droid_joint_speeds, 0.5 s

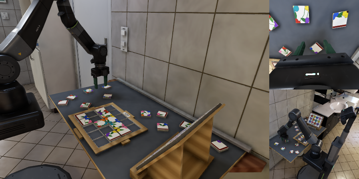R joints -16 49 90 0 41 94, 548 72 78, -1 0 -100, 98 21 -1, 66. Torso joints 466. Base. Camera 98 -869 500, 56 72 -40, 80 -60 4

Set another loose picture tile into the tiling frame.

[-0.17, 0.37, -0.62, -0.01, 0.24, 0.05, 0.40, 0.000, 0.000, 0.000, 0.000]
